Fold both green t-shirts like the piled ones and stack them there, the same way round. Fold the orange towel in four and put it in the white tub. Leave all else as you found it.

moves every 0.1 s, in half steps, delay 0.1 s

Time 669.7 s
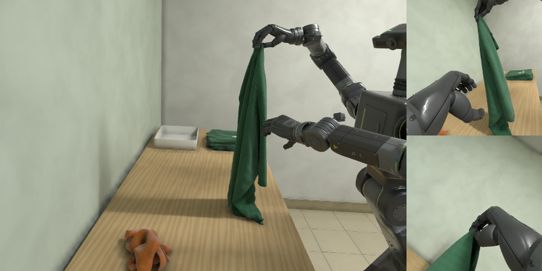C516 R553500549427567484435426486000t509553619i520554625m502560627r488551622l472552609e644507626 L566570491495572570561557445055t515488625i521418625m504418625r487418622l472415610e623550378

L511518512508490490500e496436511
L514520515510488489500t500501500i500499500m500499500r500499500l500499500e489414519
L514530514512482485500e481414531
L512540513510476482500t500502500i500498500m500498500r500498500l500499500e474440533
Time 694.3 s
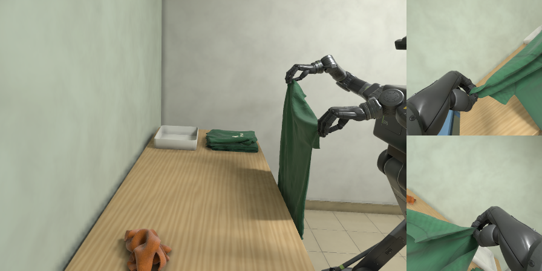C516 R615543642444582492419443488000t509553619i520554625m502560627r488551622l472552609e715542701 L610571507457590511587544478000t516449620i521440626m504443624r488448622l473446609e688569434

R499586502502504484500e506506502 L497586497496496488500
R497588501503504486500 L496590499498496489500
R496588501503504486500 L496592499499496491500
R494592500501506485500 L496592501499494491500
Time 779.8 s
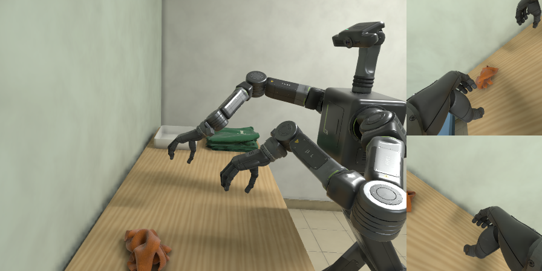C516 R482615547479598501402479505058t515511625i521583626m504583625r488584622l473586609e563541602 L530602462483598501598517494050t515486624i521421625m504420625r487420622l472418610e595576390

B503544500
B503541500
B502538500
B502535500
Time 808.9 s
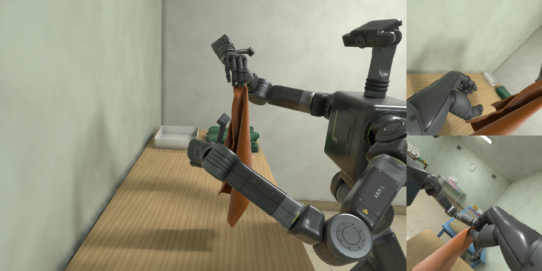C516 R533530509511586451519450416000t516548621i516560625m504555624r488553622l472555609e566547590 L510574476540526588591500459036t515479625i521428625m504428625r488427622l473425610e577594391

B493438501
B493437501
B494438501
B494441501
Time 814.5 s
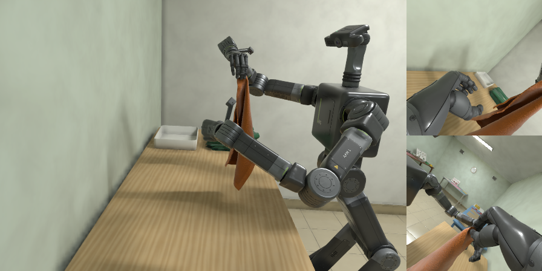C516 R543530566511586451519450416000t516548621i516560625m504555624r488553622l472555609e575547651 L519574533539526588591500459036t515479625i521428625m504428625r488427622l473425610e588594452

hold
hold
hold
hold
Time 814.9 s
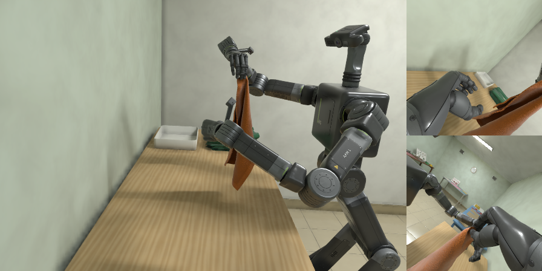C516 R543530566511586451519450416000t516548621i516560625m504555624r488553622l472555609e575547651 L519574533539526588591500459036t515479625i521428625m504428625r488427622l473425610e588594452

hold
hold
hold
hold
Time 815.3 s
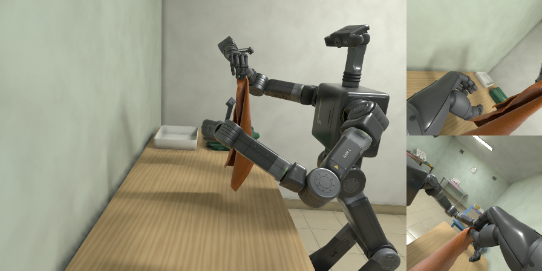C516 R543530566511586451519450416000t516548621i516560625m504555624r488553622l472555609e575547651 L519574533539526588591500459036t515479625i521428625m504428625r488427622l473425610e588594452

hold
hold
hold
hold
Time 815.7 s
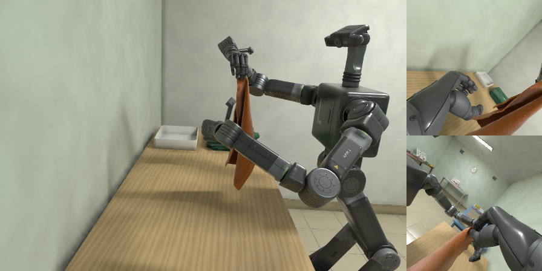C516 R543530566511586451519450416000t516548621i516560625m504555624r488553622l472555609e575547651 L519574533539526588591500459036t515479625i521428625m504428625r488427622l473425610e588594452

hold
hold
hold
hold
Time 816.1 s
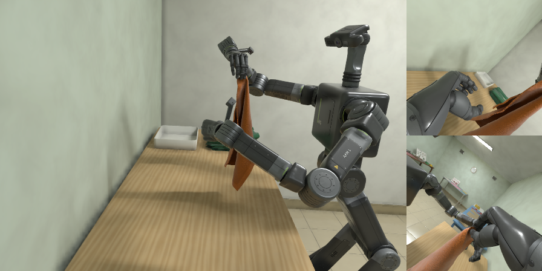C516 R543530566511586451519450416000t516548621i516560625m504555624r488553622l472555609e575547651 L519574533539526588591500459036t515479625i521428625m504428625r488427622l473425610e588594452

hold
hold
hold
hold
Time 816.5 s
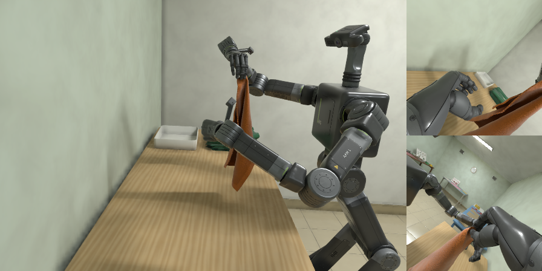C516 R543530566511586451519450416000t516548621i516560625m504555624r488553622l472555609e575547651 L519574533539526588591500459036t515479625i521428625m504428625r488427622l473425610e588594452

hold
hold
hold
hold
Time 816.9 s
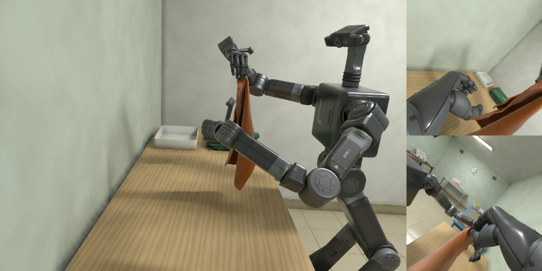C516 R543530566511586451519450416000t516548621i516560625m504555624r488553622l472555609e575547651 L519574533539526588591500459036t515479625i521428625m504428625r488427622l473425610e588594452

hold
hold
hold
hold
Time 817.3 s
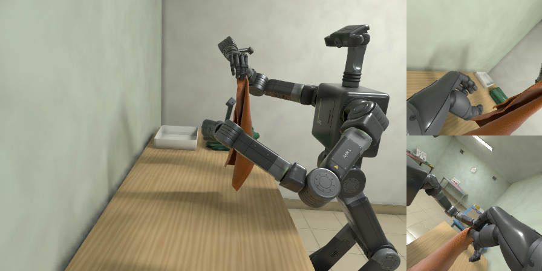C516 R543530566511586451519450416000t516548621i516560625m504555624r488553622l472555609e575547651 L519574533539526588591500459036t515479625i521428625m504428625r488427622l473425610e588594452

hold
hold
hold
hold
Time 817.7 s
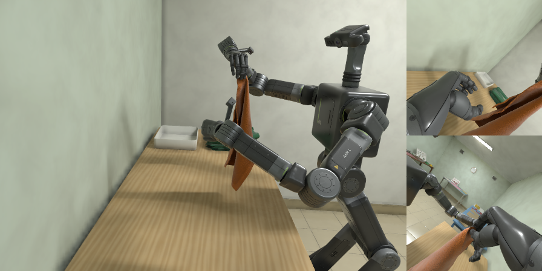C516 R543530566511586451519450416000t516548621i516560625m504555624r488553622l472555609e575547651 L519574533539526588591500459036t515479625i521428625m504428625r488427622l473425610e588594452

hold
hold
hold
hold
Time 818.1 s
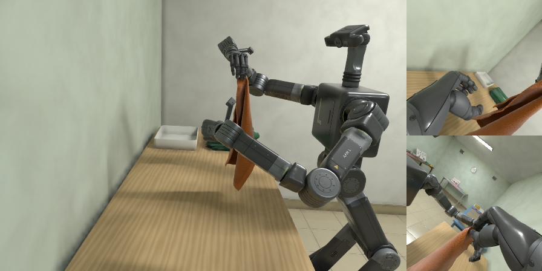C516 R543530566511586451519450416000t516548621i516560625m504555624r488553622l472555609e575547651 L519574533539526588591500459036t515479625i521428625m504428625r488427622l473425610e588594452

hold
hold
hold
hold
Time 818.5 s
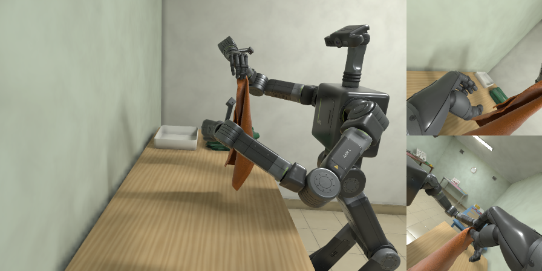C516 R543530566511586451519450416000t516548621i516560625m504555624r488553622l472555609e575547651 L519574533539526588591500459036t515479625i521428625m504428625r488427622l473425610e588594452

hold
hold
hold
hold
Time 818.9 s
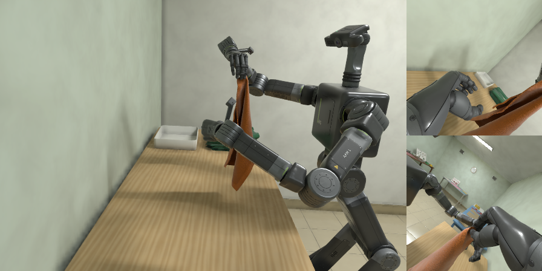C516 R543530566511586451519450416000t516548621i516560625m504555624r488553622l472555609e575547651 L519574533539526588591500459036t515479625i521428625m504428625r488427622l473425610e588594452

hold
hold
hold
hold
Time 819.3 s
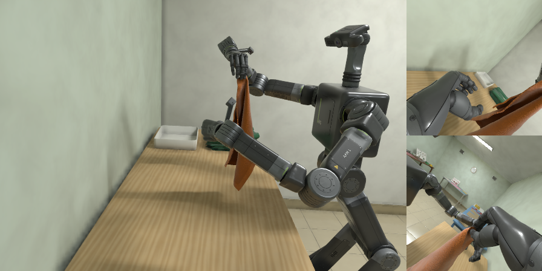C516 R543530566511586451519450416000t516548621i516560625m504555624r488553622l472555609e575547651 L519574533539526588591500459036t515479625i521428625m504428625r488427622l473425610e588594452

hold
L513498517502492501500t500499500r500502500l500502500
L525498532503486499500t500493499i500503500m500502500r500504500l500504500
L530498540503482497500t500498500i500502500r500502500l500501500
L528498540505482498500t500496499i500502500m500501500r500505500l500504500
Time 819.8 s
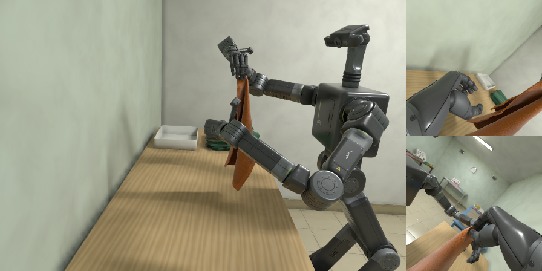C516 R543530566511586451519450416000t516548621i516560625m504555624r488553622l472555609e575547651 L522574538534525591594500465032t515476624i521429625m504428625r488429622l473428610e590595450

L528498540504482499500t501485496i500508498m500504499
L528500542504484499500t500497500i500504500m500504500r500503500
L523502542504490499500t500492498i500505499m500503499
L521506543t499506502i500499501m500500501
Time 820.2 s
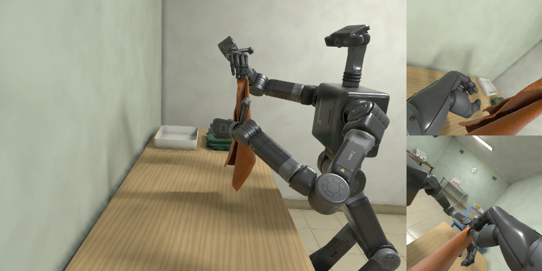C516 R543530567511586451519450416000t516548621i516560625m504555624r488553622l472555609e575547651 L527574546523521595597500477019t516468623i521435625m504432625r488433622l473430610e594597448

L518506546t500499500i500501500m500501500
L516506544t501490498i500506499m500503500
L512504527t500503501i500499500m500501500
L507500511
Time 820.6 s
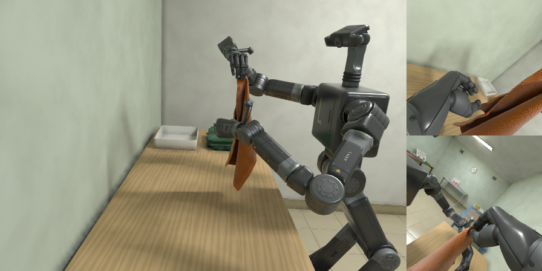C516 R543530567511586451519450416000t516548621i516560625m504555624r488553622l472555609e575547651 L530576555522520595597500478013t516464622i521438624m504434625r488433622l473431610e593599451

hold
hold
hold
hold
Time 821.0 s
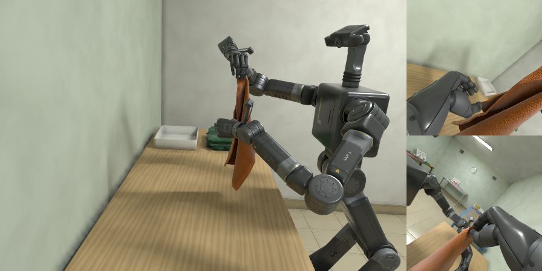C516 R543530567511586451520450416000t516548621i516560625m504555624r488553622l472555609e575547651 L530576556522520595597500478023t515472624i521434625m504433625r488433622l473431610e592600452

hold
hold
hold
hold
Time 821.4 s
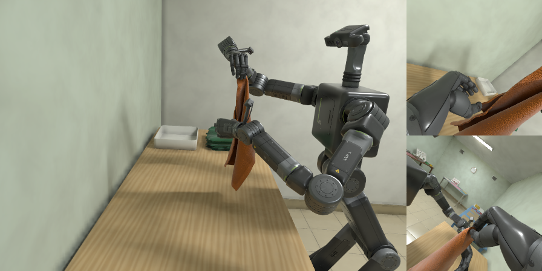C516 R543530567511586451519450416000t516548621i516560625m504555624r488553622l472555609e575547651 L530576556522520595597500478024t515472624i521434625m504433625r488433622l473431610e592600452

hold
hold
hold
hold
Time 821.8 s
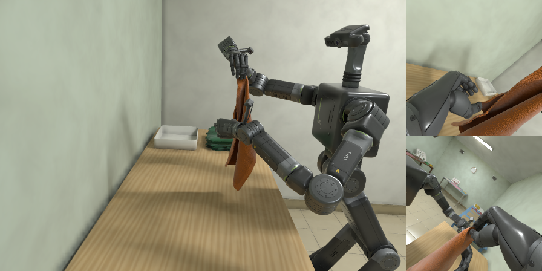C516 R543530567511586451519450416000t516548621i516560625m504555624r488553622l472555609e575547651 L530576555522520595597500478024t515472624i521434625m504433625r488433622l473431610e592600452

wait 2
L508500503
L511502504
L515504505
L515504505
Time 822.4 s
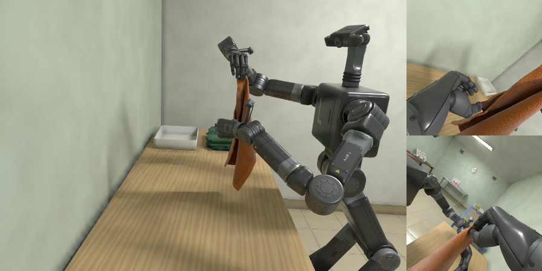C516 R543530567511586451519450416000t516548621i516560625m504555624r488553622l472555609e575547651 L531576556522520595597500478024t515472624i521434625m504433625r488433622l473431610e593600452

L512504515
L507504522
L505502527
L505502527
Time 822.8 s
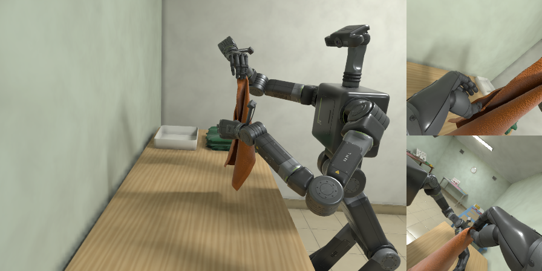C516 R543530566511586451520450416000t516548621i516560625m504555624r488553622l472555609e575547651 L533578558522520595597500478024t515472624i521434625m504433625r488433622l473431610e593601453

L507502528
L508502526t500498500i500501500m500502500r500502500l500503500
L507500517t500496499m500501500r500505500l500506500
Lt501489497i500504499m500502499
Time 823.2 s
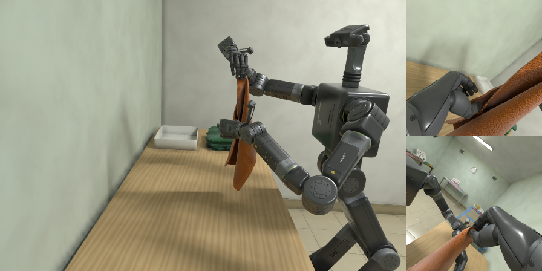C516 R543530567511586451519450416000t516548621i516560625m504555624r488553622l472555609e575547651 L534578564522520595597500478023t515472624i521434625m504434625r488433622l473431610e591603457

L504498499t500497500i500503500m500504500
Lt500499501i500503500r500503500l500503500
L506498500t499501502i500502501m500504501
Lt500498500i500503500m500504500r500504500l500504500
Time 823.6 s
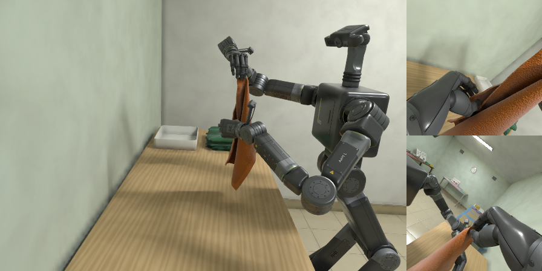C516 R543530567511586451520450416000t516548621i516560625m504555624r488553622l472555609e575547651 L534579565522520595597500478014t515467624i521437625m504437625r488438622l473437610e591603457

L506498500t500496500i500504500m500505500
Lt500495500i500505500m500505500r500505500l500505500
L504498499m500505500r500505500l500506500
L504498499t500496500i500504500m500505500r500505500l500506500
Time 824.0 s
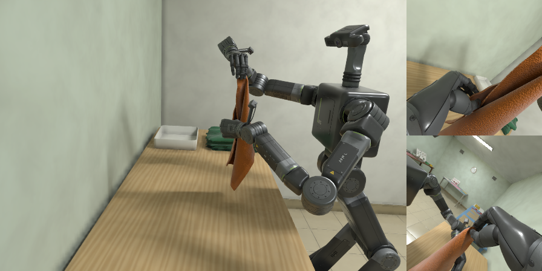C516 R543530567511586451519450416000t516548621i516560625m504555624r488553622l472555609e575547651 L535579565522520595597500478008t515464624i521441625m504442625r488442622l472440610e591603457

Lt500495500i500505500m500505500r500505500l500506499
Lt500495500i500505500m500505500r500505500l500506499
Lt500494500i500506500m500506500r500505500
Li500508498m500506499r500504500
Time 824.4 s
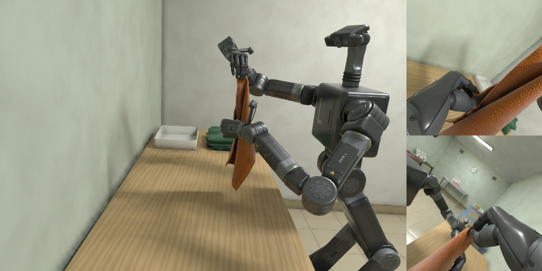C516 R543530567511586451519450416000t516548621i516560625m504555624r488553622l472555609e575547651 L535579565522520595597500478001t515462625i521444626m504447626r488449622l472449609e592603457

Lt500497499i500509498
Lt502479492i499512495m501507496
Lt504464484i498519492m501510494
Lt506454475i497523488m501513492
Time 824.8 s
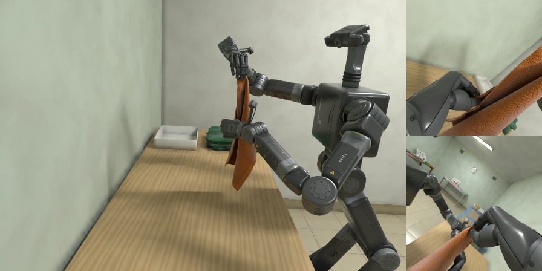C516 R543530567511586451519450416000t516548621i516560625m504555624r488553622l472555609e575547651 L535579565522520595597500478000t515463626i522448626m504450627r488453622l472451609e592603457

Lt506456476
L504498501
hold
hold
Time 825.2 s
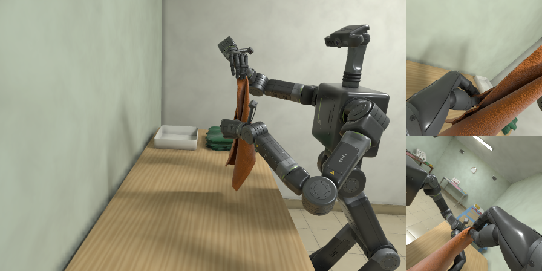C516 R543530567511586451519450416000t516548621i516560625m504555624r488553622l472555609e575547651 L535579565522520595597500478000t514460625i522447626m506449627r488453622l472451609e592603457

hold
hold
hold
hold
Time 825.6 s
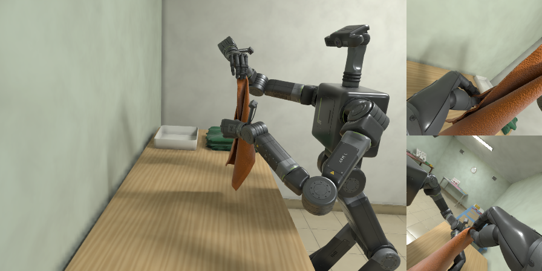C516 R543530567511586451519450416000t516548621i516560625m504555624r488553622l472555609e575547651 L535579565522520595597500478000t514460625i522447626m506449627r488453622l472451609e592603457

hold
L500498500
L498498499t505464482i497520491m499512494r500499500l500499501
L496496499t502484493i499507497m498502497r500493500l499494501
Lt501496498i499501499m498500498r500494500l500495500
L499496497t500505499i498494499m498493499r500490500l500490500
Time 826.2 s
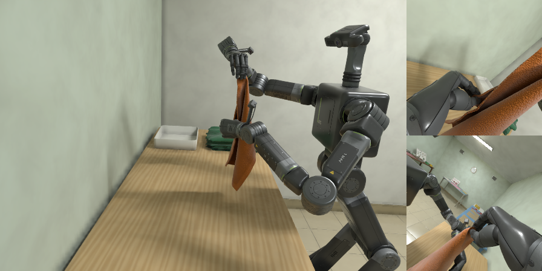C516 R543530567511586451519450416000t516548621i516560625m504555624r488553622l472555609e575547651 L534579565522520595597500478000t515460625i523447626m506448627r488451622l472450610e591603457

L498496493t501500499i499498499m499498499r500498500l501497500
L493496472t501506499i499493499m499492499r500494500l500494500
L488496449t500503500i500497500m500497500r500498500
L487494434t500508500i500493500m500493500r500492500l500493500
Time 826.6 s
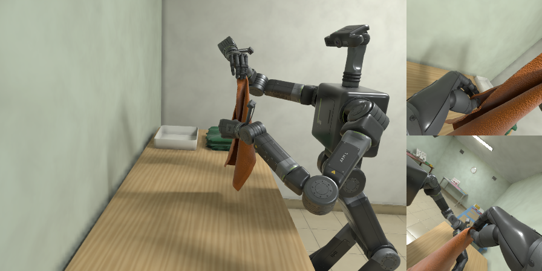C516 R543530567511586451519450416000t516548621i516560625m504555624r488553622l472555609e575547651 L533578561522521595597500478007t515464624i521442625m504442625r488443622l472442609e592602455

R503494499 L488498437t500510500i500491500m500491500r500491500l500492500e520480460
R504482499 L493514466m500492500r500491500l500491500
R504468501 L499530497t500501500i500499500m500499500r500498500l500497500
R503460503 L501536515t500503500i500498500m500498500r500497500l500495500
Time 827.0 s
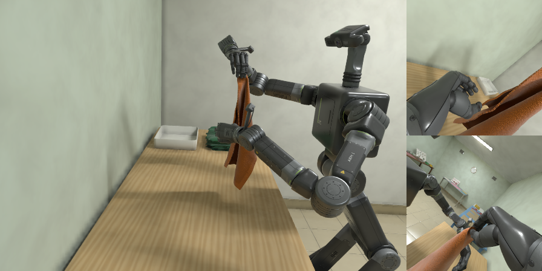C516 R543527566511586451519450416000t516548621i516560625m504555624r488553622l472555609e574546650 L530580551522520595597500478026t515473624i521433625m504433625r488433622l472432609e596599448

R503460503 L500538517m500498500
R502460501 L501540515r500497500
R503460499 L502540513i500498500r500498500
R504458499 L502540513
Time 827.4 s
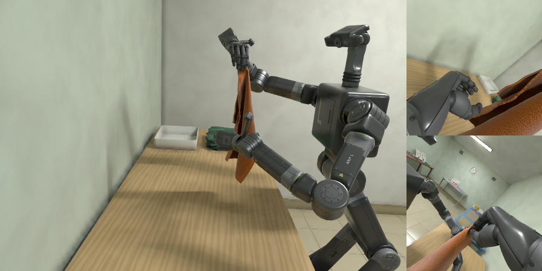C516 R543521567511586451519450416000t516548621i516560625m504555624r488553622l472555609e574541648 L530587554522520595597500478028t515475624i521432625m504431625r488431622l472429609e597603451

R504460501 L501538515
R504460501 L499540515
R502464501e502470488 L499536515
R502476501 L501522509
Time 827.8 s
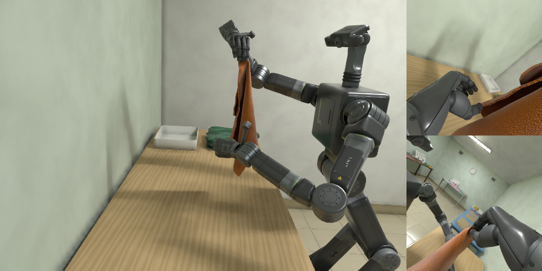C516 R543511567511586451520450416000t516548621i516560625m504555624r488553622l472555609e573536645 L530597557522520595597500478029t515475624i521431625m504431625r488430622l472428609e599607454

hold
hold
hold
hold
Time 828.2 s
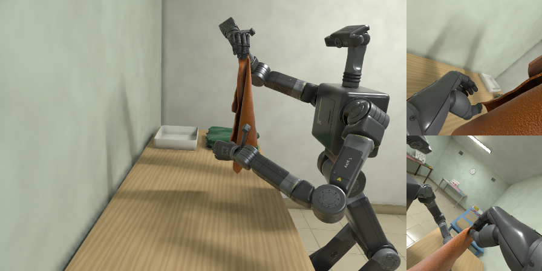C516 R543510567511587451520450416000t516548621i516560625m504555624r488553622l472555609e573533644 L530599558522520595597500478029t515475624i521431625m504431625r488430622l472428609e599609455

hold
hold
hold
hold
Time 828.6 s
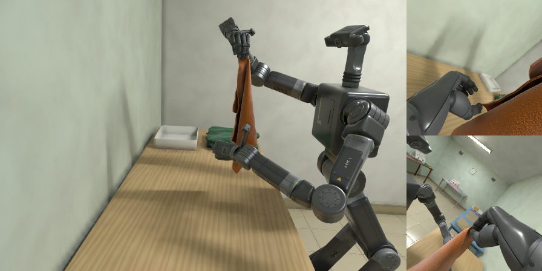C516 R543510567511586451519450416000t516548621i516560625m504555624r488553622l472555609e573533644 L530599558522520595597500478029t515475624i521431625m504431625r488430622l472428609e599609455

hold
hold
hold
hold
